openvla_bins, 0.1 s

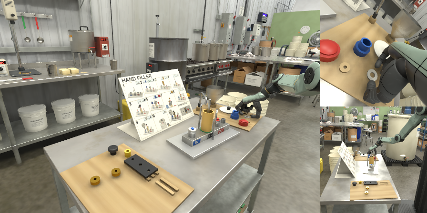R 518 61 1077, -3 93 36, -76 -25 60, 25, tips 22 25 129, 22 87 130, 8 52 89, -13 48 80. Base. Camera 437, 3 -93 -36

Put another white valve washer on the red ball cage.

128 128 128 128 128 128 56 128 128 128 128 128 128 128 128 128 128 128 128 128 128 128
